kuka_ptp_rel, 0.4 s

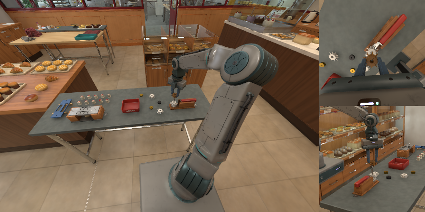R joints 47 30 53 101 -27 63 -117, 545 -62 141, 0 0 -100, -74 -67 0, 33. Torso joints 467. Base. Camera 1 138 637, 66 -11 -74, -16 -99 0

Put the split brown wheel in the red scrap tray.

PTP_REL {A1 -6.20, A2 -1.18, A3 0.70, A4 -2.35, A5 1.44, A6 2.98, A7 5.28}
GRIP(0.0)
